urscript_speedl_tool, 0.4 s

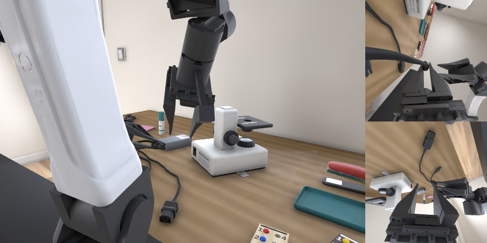R -1 132 451, -19 85 49, -98 -17 -9, 38. L -64 193 546, 89 14 -42, 27 -93 25, 15. Camera 1102, 0 24 97, 100 -1 0

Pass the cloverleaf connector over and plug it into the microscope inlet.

speedl(in_tool([0.025, -0.042, -0.013, 0.24, 0.02, 0.43]), a=5) # right
rq_move(126) # right
speedl(in_tool([0.034, 0.023, -0.012, -0.15, 0.33, -0.53]), a=5) # left
rq_move(239) # left
